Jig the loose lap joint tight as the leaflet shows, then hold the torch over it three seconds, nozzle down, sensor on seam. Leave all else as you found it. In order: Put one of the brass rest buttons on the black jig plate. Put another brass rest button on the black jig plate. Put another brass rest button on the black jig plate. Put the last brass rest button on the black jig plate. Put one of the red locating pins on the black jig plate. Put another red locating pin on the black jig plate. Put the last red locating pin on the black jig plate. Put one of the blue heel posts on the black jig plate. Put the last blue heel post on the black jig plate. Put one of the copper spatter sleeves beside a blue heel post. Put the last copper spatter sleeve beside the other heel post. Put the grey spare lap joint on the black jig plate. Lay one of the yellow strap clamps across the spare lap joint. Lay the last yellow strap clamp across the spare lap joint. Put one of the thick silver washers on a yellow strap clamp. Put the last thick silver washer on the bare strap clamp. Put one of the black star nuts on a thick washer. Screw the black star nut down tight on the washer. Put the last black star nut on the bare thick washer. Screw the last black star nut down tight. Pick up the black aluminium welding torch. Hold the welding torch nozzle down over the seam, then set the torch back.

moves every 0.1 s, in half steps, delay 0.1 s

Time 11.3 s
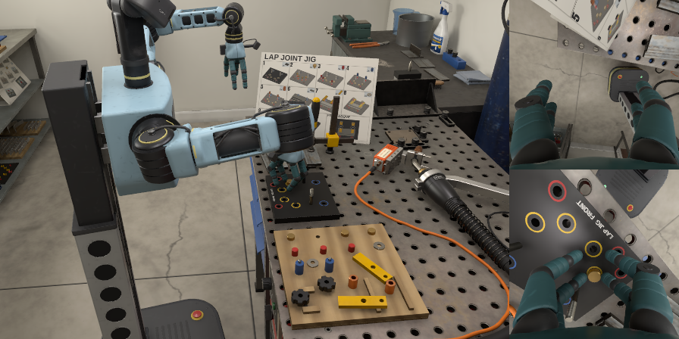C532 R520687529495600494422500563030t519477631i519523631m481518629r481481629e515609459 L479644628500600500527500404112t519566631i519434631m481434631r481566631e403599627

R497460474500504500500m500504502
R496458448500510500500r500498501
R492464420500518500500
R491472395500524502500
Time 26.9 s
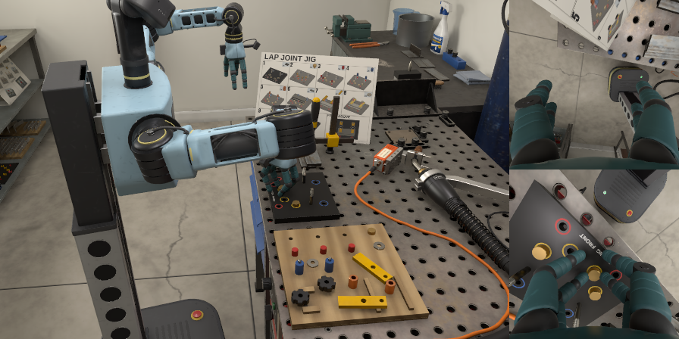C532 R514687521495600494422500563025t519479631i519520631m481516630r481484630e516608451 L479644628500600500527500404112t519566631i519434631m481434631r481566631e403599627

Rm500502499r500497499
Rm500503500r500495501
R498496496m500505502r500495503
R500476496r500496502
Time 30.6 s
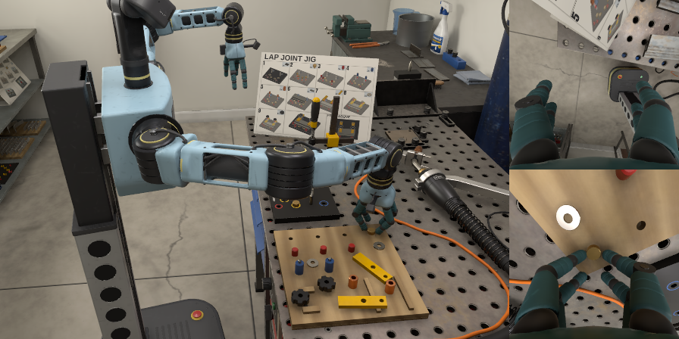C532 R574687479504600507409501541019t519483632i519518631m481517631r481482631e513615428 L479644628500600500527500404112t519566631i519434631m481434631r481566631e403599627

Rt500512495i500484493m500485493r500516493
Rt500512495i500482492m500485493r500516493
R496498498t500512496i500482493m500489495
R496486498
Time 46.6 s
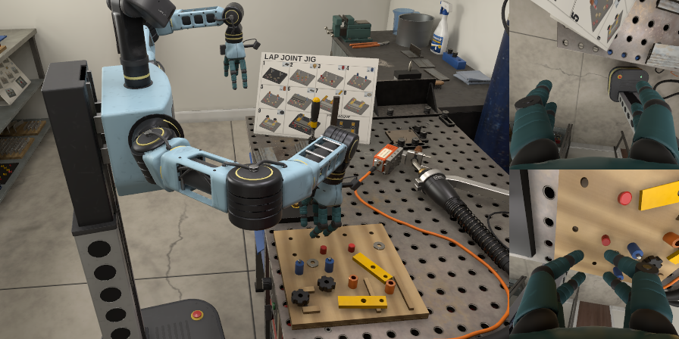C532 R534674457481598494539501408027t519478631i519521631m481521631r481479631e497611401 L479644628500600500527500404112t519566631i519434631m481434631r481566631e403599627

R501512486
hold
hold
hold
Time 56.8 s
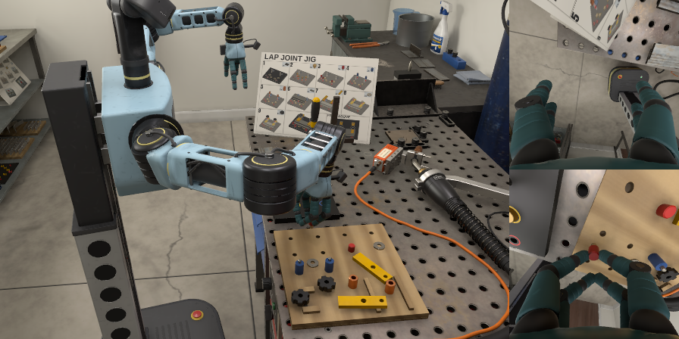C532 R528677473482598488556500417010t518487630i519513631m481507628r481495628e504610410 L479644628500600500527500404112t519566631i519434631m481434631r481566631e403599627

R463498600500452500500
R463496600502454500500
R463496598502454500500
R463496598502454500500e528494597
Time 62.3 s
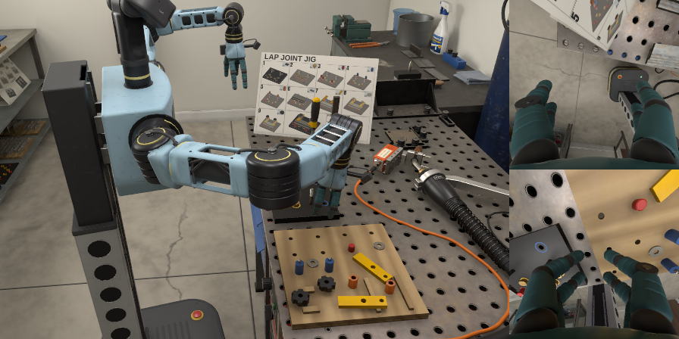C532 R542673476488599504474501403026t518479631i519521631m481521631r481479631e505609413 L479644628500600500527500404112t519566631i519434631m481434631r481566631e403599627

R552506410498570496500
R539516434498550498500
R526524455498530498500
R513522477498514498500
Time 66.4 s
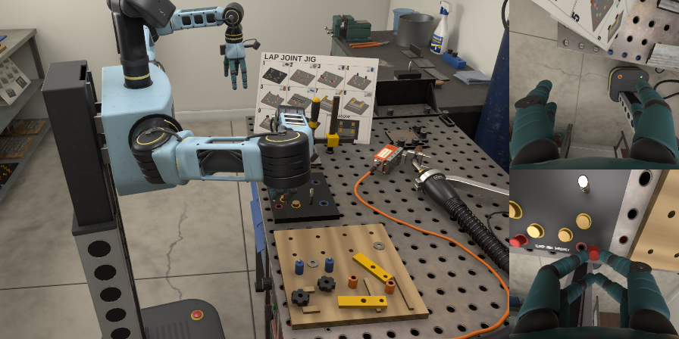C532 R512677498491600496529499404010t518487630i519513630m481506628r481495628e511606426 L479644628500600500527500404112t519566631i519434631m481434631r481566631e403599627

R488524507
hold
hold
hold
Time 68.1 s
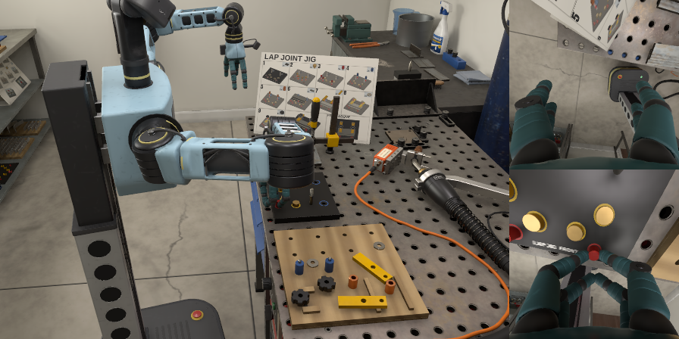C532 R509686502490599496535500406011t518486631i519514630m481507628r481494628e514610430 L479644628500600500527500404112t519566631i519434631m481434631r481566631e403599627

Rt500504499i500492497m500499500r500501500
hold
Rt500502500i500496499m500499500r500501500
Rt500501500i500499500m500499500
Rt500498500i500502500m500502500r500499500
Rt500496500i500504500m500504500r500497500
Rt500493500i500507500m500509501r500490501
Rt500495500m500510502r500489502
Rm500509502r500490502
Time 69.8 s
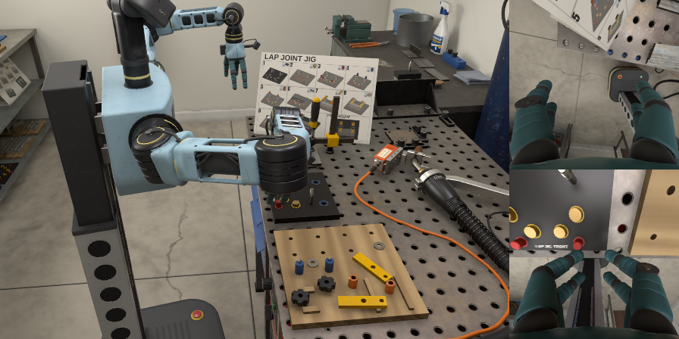C532 R511675494490599500504501400028t518478631i519523631m481522631r481478631e510607421 L479644628500600500527500404112t519566631i519434631m481434631r481566631e403599627

R525488381500622502500
R523496383500624502500
R523498385500624502500
R525500383500626502500
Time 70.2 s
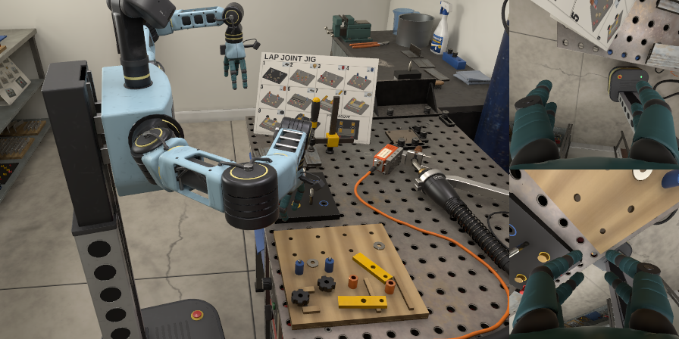C532 R516673474492599508438501422031t518476631i519524631m481524631r481476631e496609400 L479644628500600500527500404112t519566631i519434631m481434631r481566631e403599627

R525500381500626502500
R525502381500620502500
R523504387500606502500
R520512405500584502500
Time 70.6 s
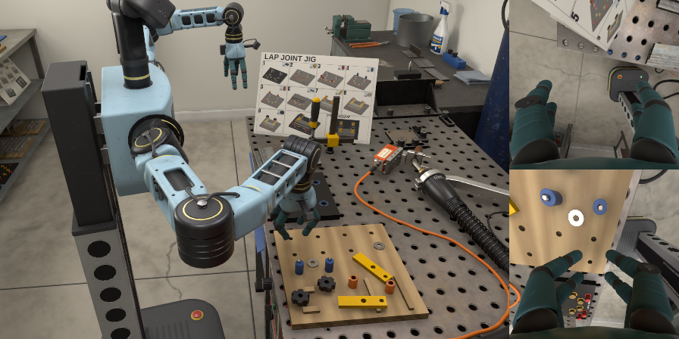C532 R521673455498599513402501482031t518476631i519524631m481524631r481476631e477617387 L479644628500600500527500404112t519566631i519434631m481434631r481566631e403599627

R513522431498558502500
R508524458498534500500
R503518480
hold
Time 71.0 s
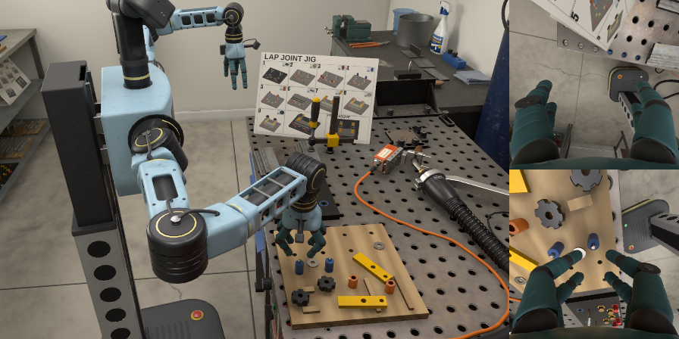C532 R523676444502599514401500515031t518476631i519524631m481524631r481476631e467621383 L479644628500600500527500404112t519566631i519434631m481434631r481566631e404599627

hold
hold
hold
R496516498
R496532498500502502500
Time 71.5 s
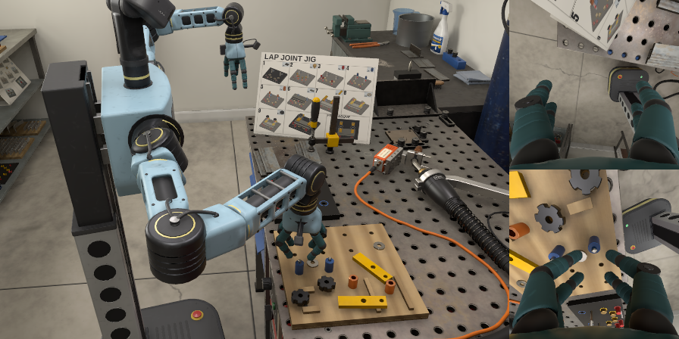C532 R523677443503599513401500516031t518476631i519524631m481524631r481476631e467621383 L479644628500600500527500404112t519566631i519434631m481434631r481566631e404599627

R496538498
R498532498
R498520498
hold
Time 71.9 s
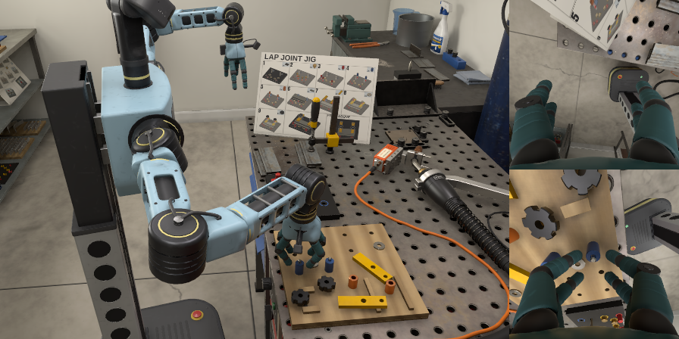C532 R523683443501599513401499517031t518476631i519524631m481524631r481476631e467621383 L479644628500600500527500404112t519566631i519434631m481434631r481566631e404599627

hold
Rt500506500i500494500m500495500r500505500
R498500500t500510500i500490500r500510500
Rt500505500i500495500m500495500
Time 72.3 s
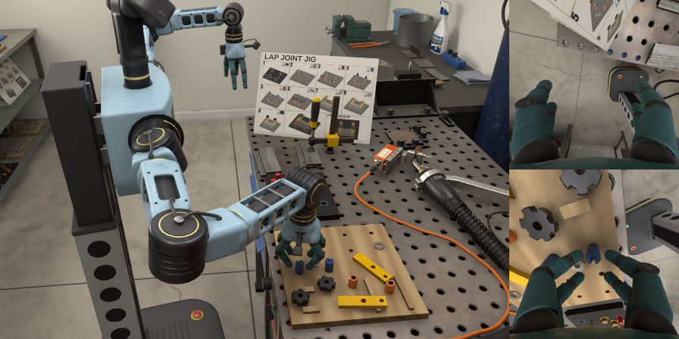C532 R523683443502599513401499517025t518480631i519521631m481521631r481479631e467621383 L479644628500600500527500404112t519566631i519434631m481434631r481566631e404599627

Rt500503500i500495500m500495500r500504500
Rt500499500i500499500m500495500r500503500
Rt500503499i500497499m500497499r500502499
Rt500508497i500490496m500491496r500509496
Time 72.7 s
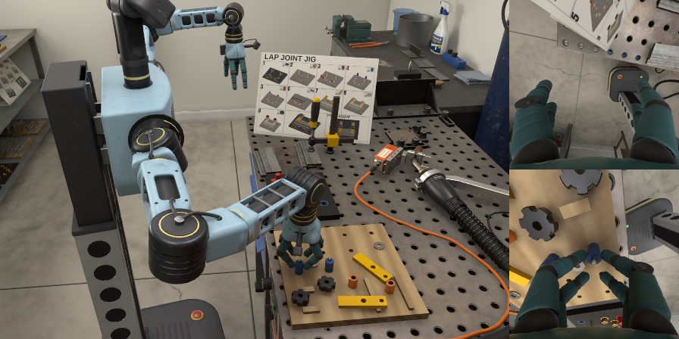C532 R523683443502599513401499517018t518483631i519517631m481516631r481486631e467621383 L479644628500600500527500404112t519566631i519434631m481434631r481566631e404599627

Rt500513495i500483493m500485493r500516493
R498496500t500513495i500481492m500485493r500516493
R498484500t500513495i500480491
R498466502
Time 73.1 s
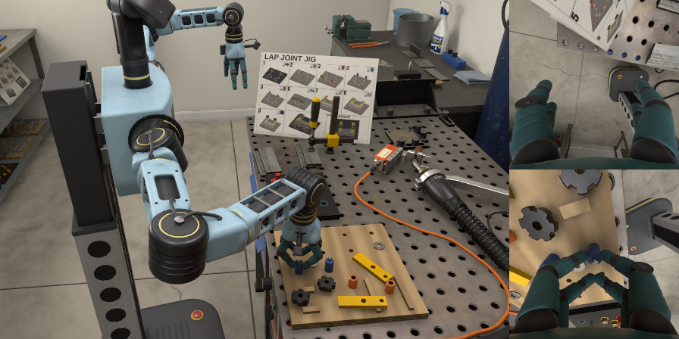C532 R523683443502599513401499517014t518485630i519516631m481507627r481495627e467621383 L479644628500600500527500404112t519566631i519434631m481434631r481566631e404599627

R502446510498502500500
R505432526498504500500
R512434555500508500500
R518446583500512500500
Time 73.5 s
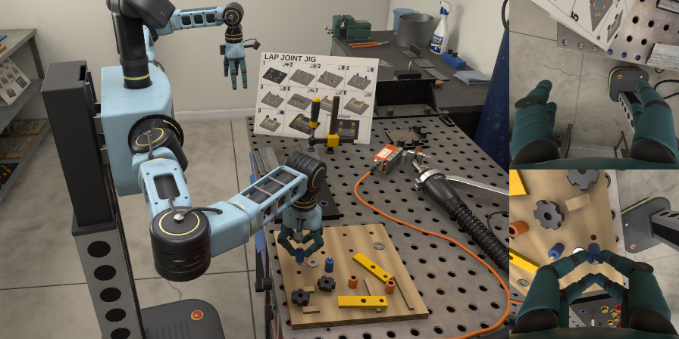C532 R524674446502599512402500518014t518485630i519516631m481507627r481495627e468620384 L479644628500600500527500404112t519566631i519434631m481434631r481566631e404599627

R525462607500516500500e598450548
R529474621500518500500
R528482625500518498500
R528486627502520498500
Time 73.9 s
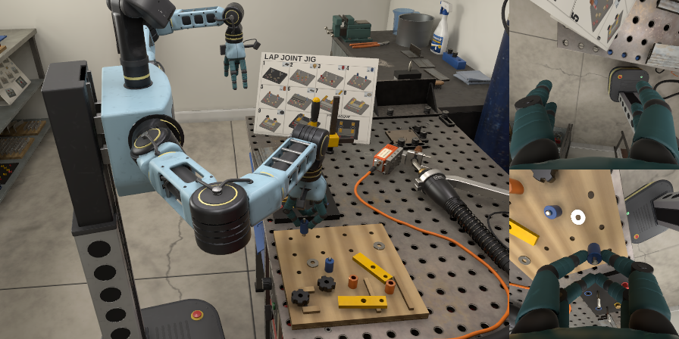C532 R528668464503599511404500527014t518485630i519516631m481507627r481495627e484613391 L479644628500600500527500404112t519566631i519434631m481434631r481566631e404599627

R528490627502520498500
R528490629502522498500
R528490629502522498500
R528488629502522498500e565468615
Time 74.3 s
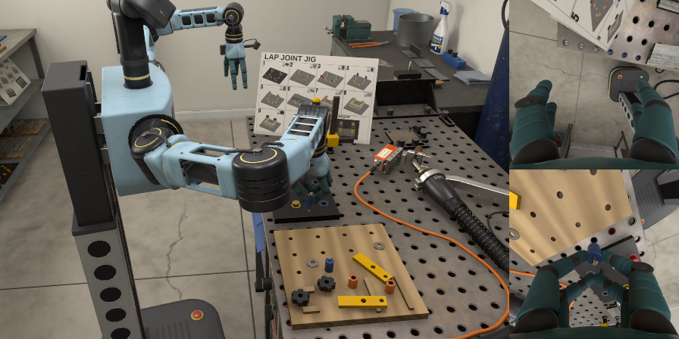C532 R533666486505599510408500539014t518485630i519516631m481507627r481495627e500605407 L479644628500600500527500404112t519566631i519434631m481434631r481566631e403599627

R528488629502520498500
R528490627502520498500
R528492629502520498500
R530496628504520498500
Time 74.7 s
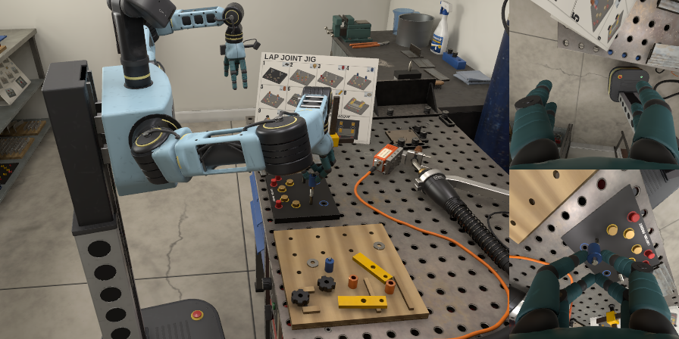C532 R538664508506599510413500550014t518485630i519516631m481507627r481495627e511601427 L479644628500600500527500404112t519566631i519434631m481434631r481566631e403599627

R530506626504520498500
R529522619502518498500
R524544599502516498500
R517562575502514498500
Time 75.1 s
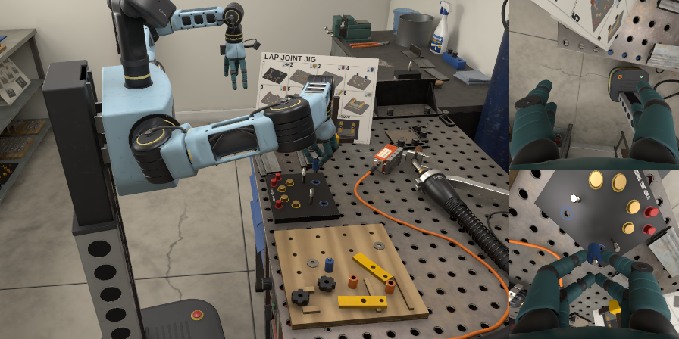C532 R543666529506599509419500559014t518485630i519516631m481507627r481495627e515602449 L479644628500600500527500404112t519566631i519434631m481434631r481566631e403599627

R510568543
R505562518502506496500
R502542504
hold
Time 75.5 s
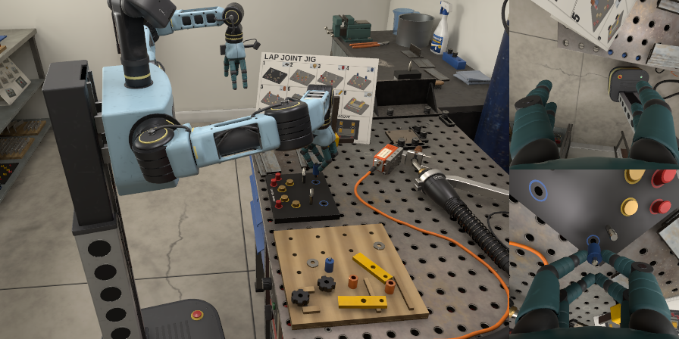C532 R545677537507599509423500564014t518485630i519516631m481507627r481495627e515608461 L479644628500600500527500404112t519566631i519434631m481434631r481566631e403599627

hold
hold
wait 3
R500502496
R500504494
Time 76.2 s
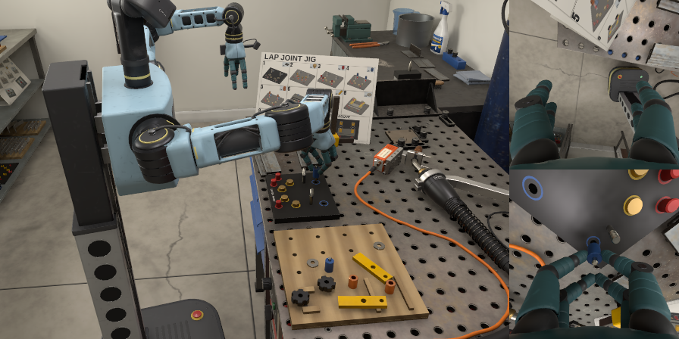C532 R545679537508599510423500564014t518485630i519516631m481507627r481495627e515609461 L479644628500600500527500404112t519566631i519434631m481434631r481566631e403599627

R498510494
R498514496
R498512498
hold
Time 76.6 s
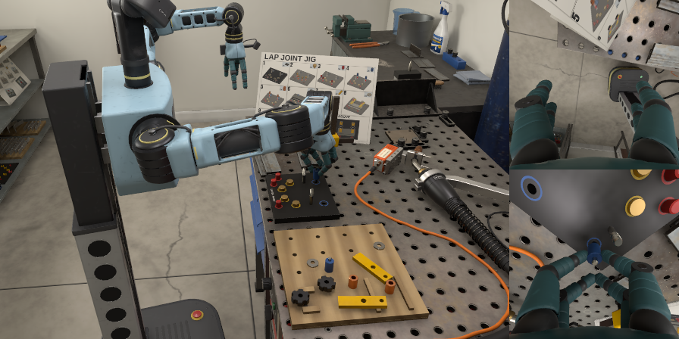C532 R545680537508599510423500564014t518485630i519516631m481507627r481495627e515610461 L479644628500600500527500404112t519566631i519434631m481434631r481566631e403599627

R498502498
hold
hold
hold
R498504496
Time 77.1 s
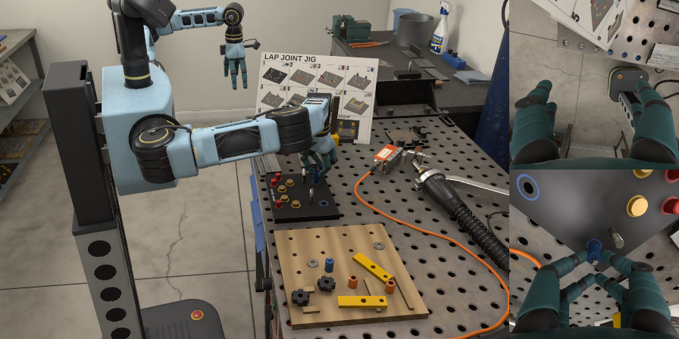C532 R545682537508599510423500564014t518485630i519516631m481507627r481495627e515610461 L479644628500600500527500404112t519566631i519434631m481434631r481566631e403599627

R498508496
R498512496
R498510496
hold
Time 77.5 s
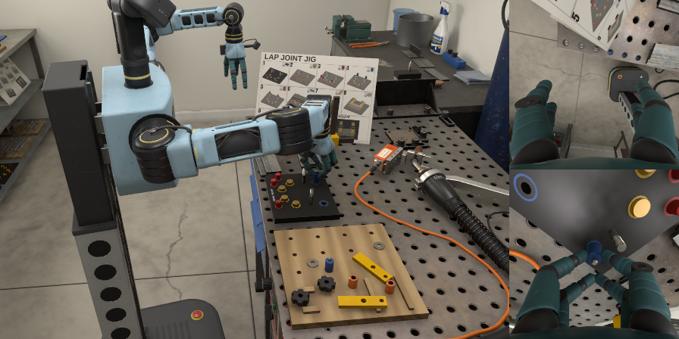C532 R545683537508599509423500564014t518485630i519516631m481507627r481495627e515611461 L479644628500600500527500404112t519566631i519434631m481434631r481566631e403599627

hold
hold
Rt500506498i500489496m500496498r500504498
Rt500501500i500501500m500499500r500499500
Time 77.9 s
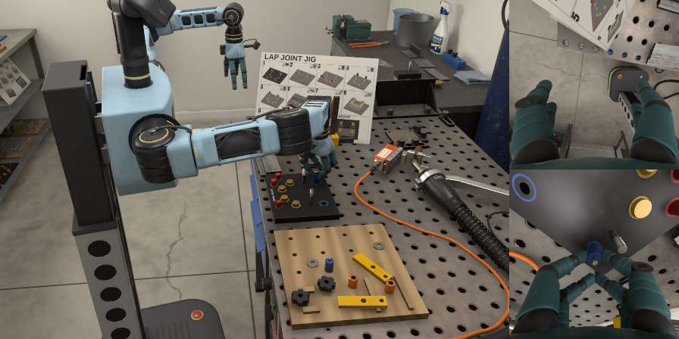C532 R545684537508599510423500564014t518485630i519515631m481507627r481495627e515611461 L479644628500600500527500404112t519566631i519434631m481434631r481566631e403599627

Rt500498500i500502500m500502500r500498500
Rt500496500i500504500m500504500r500496500
Rt500492500i500507500m500509502r500490502
Rm500511503r500487503
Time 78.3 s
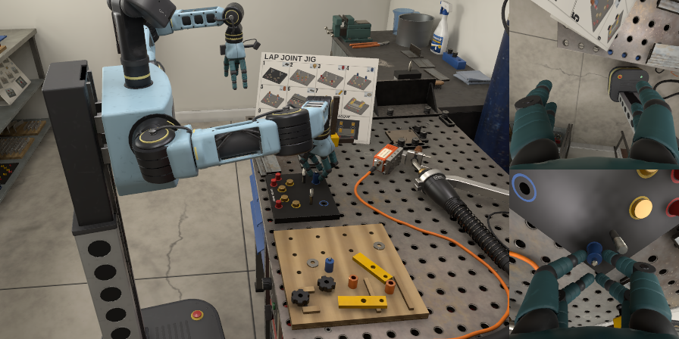C532 R545684537508599509423500564021t518482631i519519631m481510628r481492627e515611461 L479644628500600500527500404112t519566631i519434631m481434631r481566631e403599627

Rt500496500i500504500m500510503r500488503
Ri500501500m500508502r500492502
R498486498r500495501
R498462498
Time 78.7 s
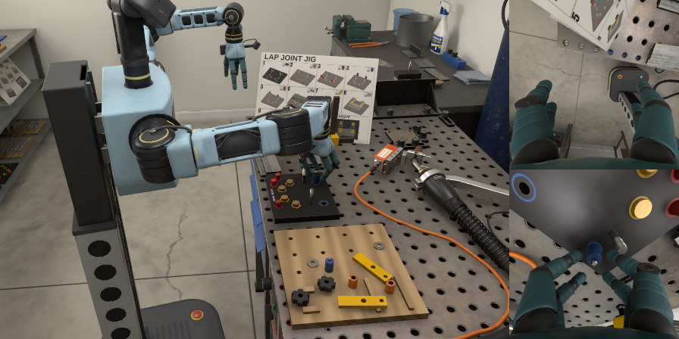C532 R545684537508599509423500564031t518476631i519524631m481521631r481479630e515611461 L479644628500600500527500404112t519566631i519434631m481434631r481566631e403599627

R499442488
R499432472500504500500m500501500r500498500
R499440444500508500500e498460448
R498456414500512500500
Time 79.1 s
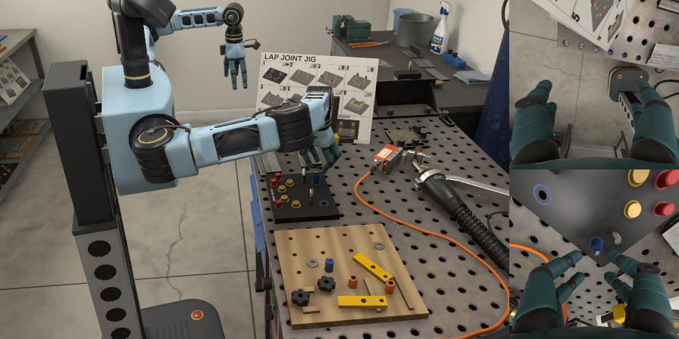C532 R545675535509599510424500565031t518476631i519524631m481523631r481477631e515607459 L479644628500600500527500404112t519566631i519434631m481434631r481566631e403599627

R497474388500516502500
R496490372500518502500
R496498366500522502500
R494502364500522502500
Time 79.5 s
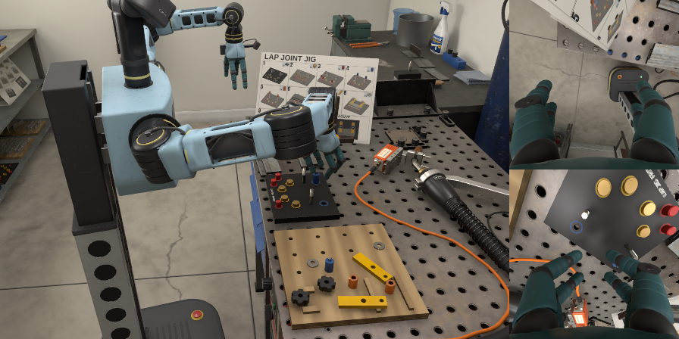C532 R545670516510599510430500571031t518476631i519524631m481523631r481476631e515602442 L479644628500600500527500404112t519566631i519434631m481434631r481566631e403599627

R494504364498522502500
R494506362498524502500
R496506362498524502500
R496506362498524502500e445512399
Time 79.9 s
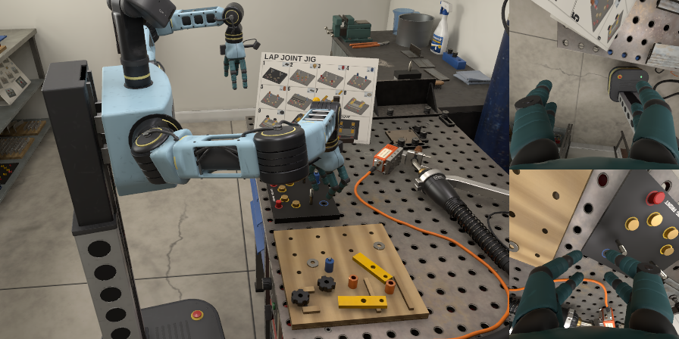C532 R545671493511599508440500580031t518476631i519524631m481523631r481476631e509603422 L479644628500600500527500404112t519566631i519434631m481434631r481566631e403599628

R496506362498524502500e438516405
R494506362498524502500e432524409
R494506364498522502500e426532413
R494506364500522500500e421532422
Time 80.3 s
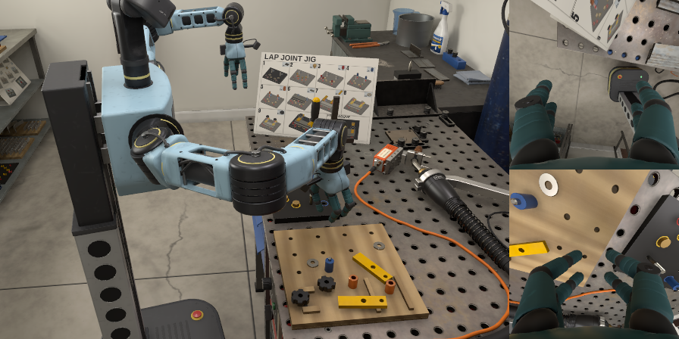C532 R545672470511599507452499588031t518476631i519524631m481523631r481476631e499606405 L479644628500600500527500404112t519566631i519434631m481434631r481566631e403599628

R496506370498520500500e427538435
R495508380498518500500e430536447
R494516402498514502500
R497526430
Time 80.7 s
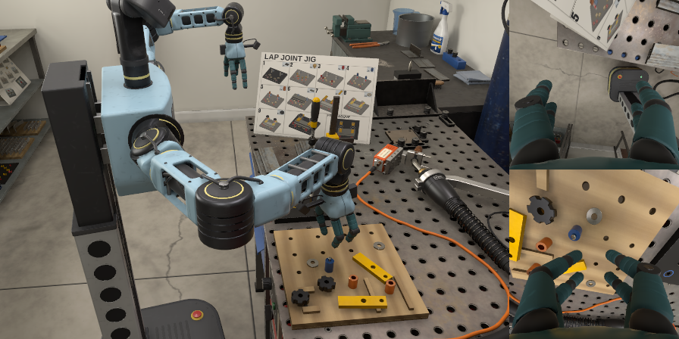C532 R544673449512599506462499593031t518476631i519524631m481523631r481476631e486612392 L479644628500600500527500404112t519566631i519434631m481434631r481566631e403599627

R498528458
R499518480498502500500
R498508492
hold
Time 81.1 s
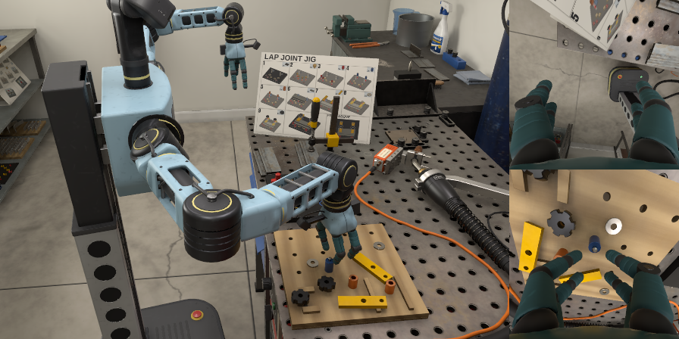C532 R544676442512599505465499594031t518476631i519524631m481523631r481476631e480615389 L479644628500600500527500404112t519566631i519434631m481434631r481566631e403599627

hold
hold
R496516500
R494532502
R494538502498500500500
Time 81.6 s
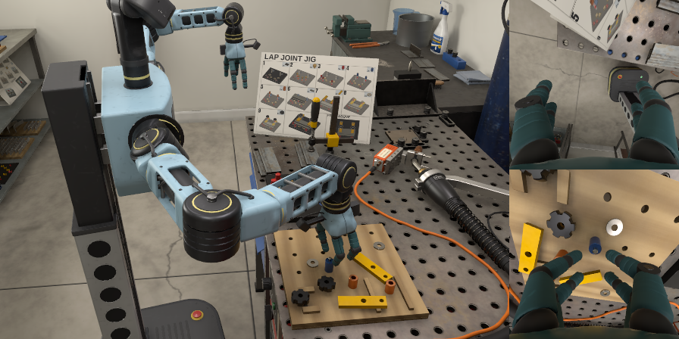C532 R544678442512599505465500594031t518476631i519524631m481523631r481476631e480615389 L479644628500600500527500404112t519566631i519434631m481434631r481566631e403599627

R496532500
R498520500
hold
hold
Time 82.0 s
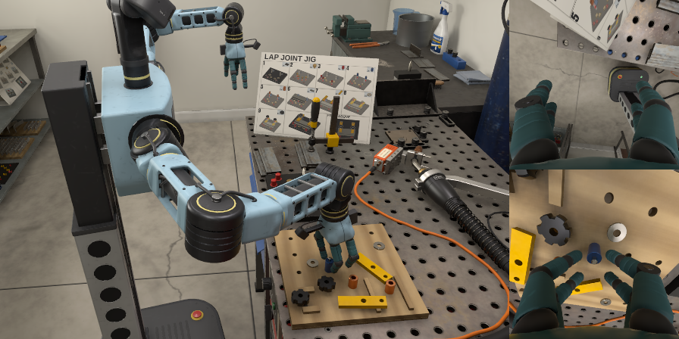C532 R544683442512599504465500594031t518476631i519524631m481523631r481476631e481616389 L479644628500600500527500404112t519566631i519434631m481434631r481566631e403599627

Rt500505500i500494500m500494500r500505500
Rt500502500i500498500m500498500r500501500
Rt500505499i500492498m500492498r500508498
Rt500504500i500495500m500495500r500504500
